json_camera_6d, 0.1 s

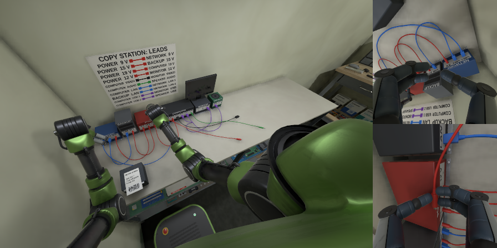R -231 -37 886, -16 37 92, 43 86 -27, 6, tips 0 -12 129, 12 10 130, -12 11 130. L -446 86 650, 8 39 92, -97 -20 17, 19, tips 0 19 129, 12 -17 130, -12 -18 131. Base. Head -24 50. Camera 1601, 0 -64 -77
{"right": {"position": [-0.231, -0.037, 0.886], "rotation": [0.887, -0.355, 0.294, 0.433, 0.860, -0.269], "gripper": 0.006, "thumb": [0.000, -0.012, 0.129], "index": [0.012, 0.010, 0.130], "middle": [-0.012, 0.011, 0.130]}, "left": {"position": [-0.446, 0.086, 0.650], "rotation": [-0.249, 0.899, -0.361, -0.965, -0.201, 0.167], "gripper": 0.019, "thumb": [0.000, 0.019, 0.129], "index": [0.012, -0.017, 0.130], "middle": [-0.012, -0.018, 0.131]}, "base": [0.000, 0.000, 0.000], "head": [-0.420, 0.874]}

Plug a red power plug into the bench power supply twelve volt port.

{"right": {"position": [-0.233, -0.032, 0.896], "rotation": [0.888, -0.355, 0.293, 0.433, 0.860, -0.270], "gripper": 0.000, "thumb": [0.000, -0.009, 0.127], "index": [0.012, 0.008, 0.129], "middle": [-0.012, 0.009, 0.129]}, "left": {"position": [-0.446, 0.086, 0.650], "rotation": [-0.249, 0.899, -0.361, -0.965, -0.201, 0.168], "gripper": 0.019, "thumb": [0.000, 0.020, 0.130], "index": [0.012, -0.018, 0.131], "middle": [-0.012, -0.018, 0.131]}, "base": [0.000, 0.000, 0.000], "head": [-0.420, 0.874]}
